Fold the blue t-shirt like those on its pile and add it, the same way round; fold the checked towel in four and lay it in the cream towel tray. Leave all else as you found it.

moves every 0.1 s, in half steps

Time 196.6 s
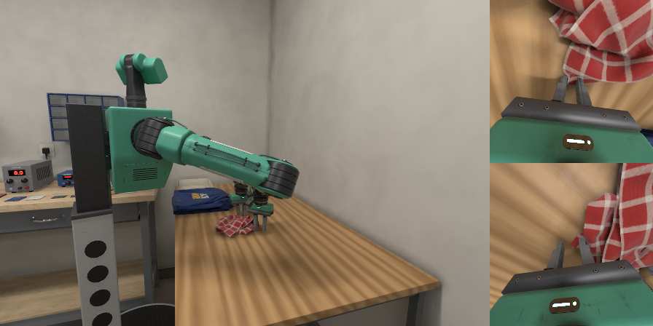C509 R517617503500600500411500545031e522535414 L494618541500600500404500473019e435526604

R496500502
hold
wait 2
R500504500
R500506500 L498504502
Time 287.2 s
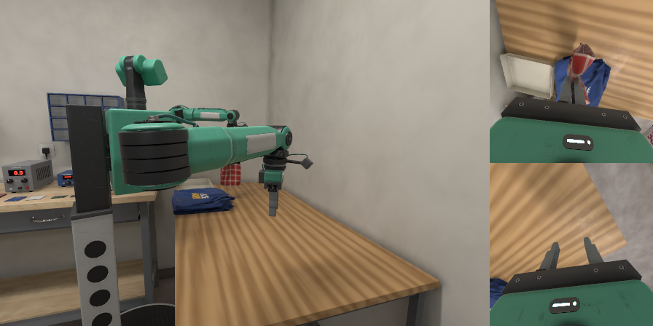C509 R520561415500600500478500402050e463509341 L476536617495599516527516405004e389479631

L461498559e461506513
L473500536
L489498513
hold
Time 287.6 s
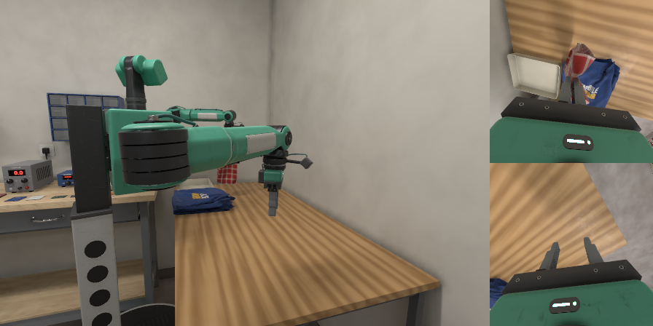C509 R520561415500600500478500402050e463509341 L472536624495598517527518405004e383480633

hold
hold
hold
L496500500
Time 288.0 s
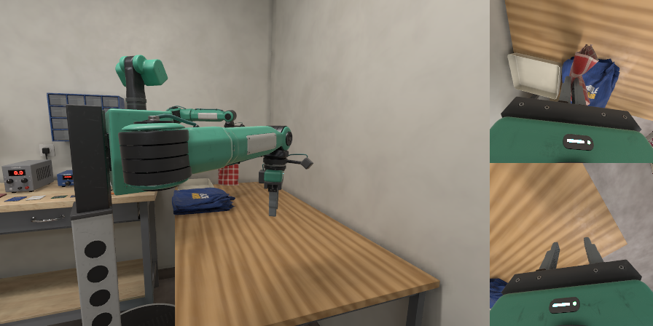C509 R520561415500600500478500402050e463509341 L472536623495598517527518405004e383480633

hold
hold
hold
L480498525502500500500
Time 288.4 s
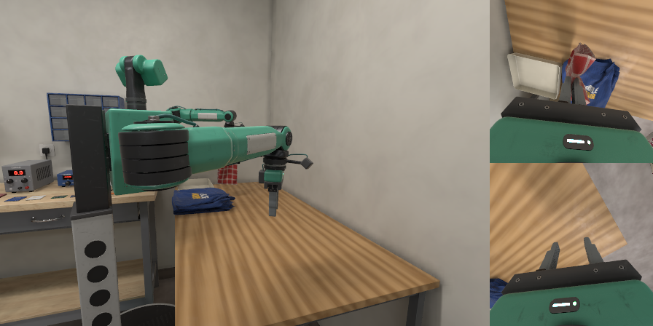C509 R520561415500600500478500402050e463509341 L472536623495598517527518405004e383480633

L462498551504500500500
L453498563504500500500
L453500563504500500500e457504509
L455500561504500500500
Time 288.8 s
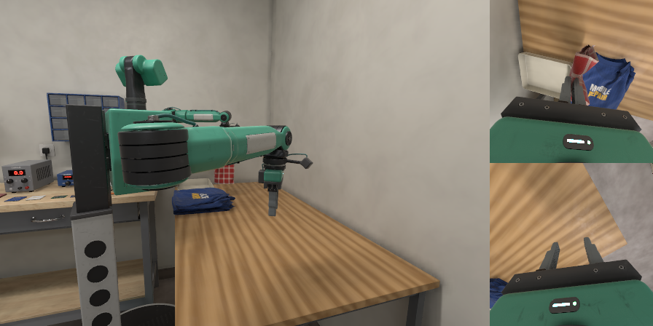C509 R520561415500600500478500402050e463509341 L464536635494598520527521406004e374482635

L455498559504500502500
L453496559504500502500
L451498558506500500500
L449498558506500500500
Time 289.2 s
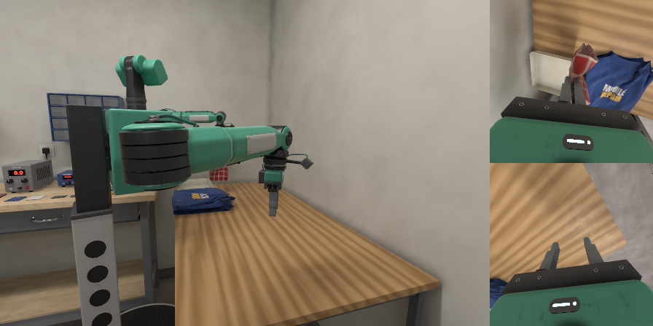C509 R520561415500600500478500402050e463509341 L454536650493597523527524407004e365484637

L450498556506500502500e460508503
L448500554506500502500e462504501
L446502552506498502500e458508501
L444500552506500500500e458512501
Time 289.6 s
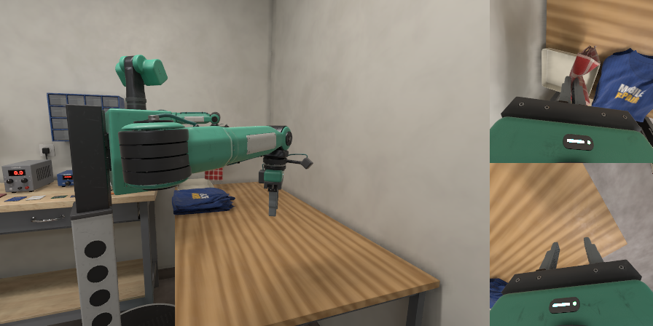C509 R520561415500600500478500402050e463509341 L443536662492596527527528408004e355486637

L444502550506500500500e458516501
L442504548506500502500e458514499
L442504548506500502500e460512497
L442504546506500502500
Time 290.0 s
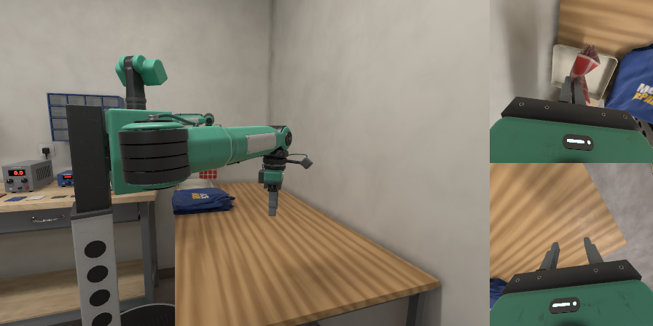C509 R520561415500600500478500402050e463509341 L431537672491595531526532409004e345489637

L440504544506500502500
L438506543506500502500
L438508543506500500500
L440510544508500501500
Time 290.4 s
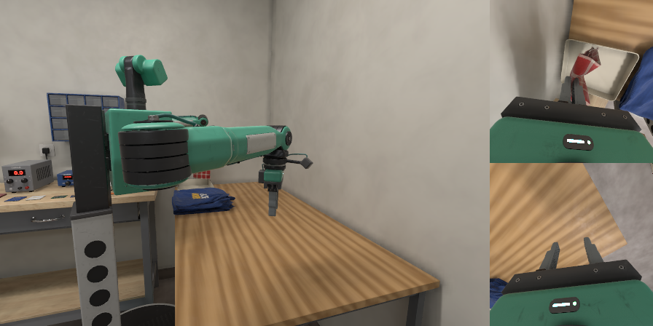C509 R520561415500600500478500402050e463509341 L418539682490593535526536410004e335494636

L440512544508498503500
L441512542506498502500
L443514542506500502500
L447524540506500500500
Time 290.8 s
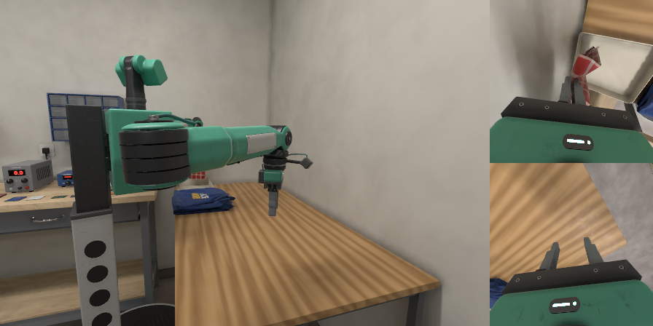C509 R520561415500600500478500402050e463509341 L406543692488591539525541412004e327499634

L451534536506500500500
L460540529e479510492
L468538522504500502500
L477528516
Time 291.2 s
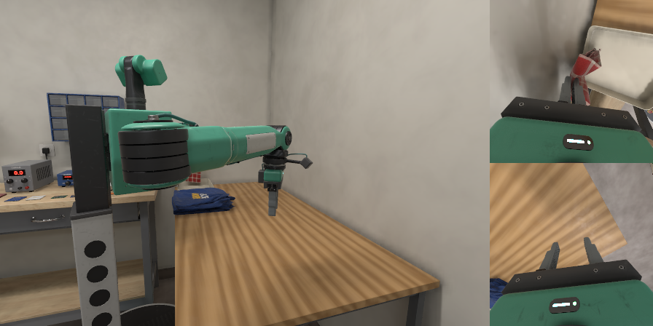C509 R520561415500600500478500402050e463509341 L398551698488590541525543413004e322502632

L483522509
L492510503
hold
hold
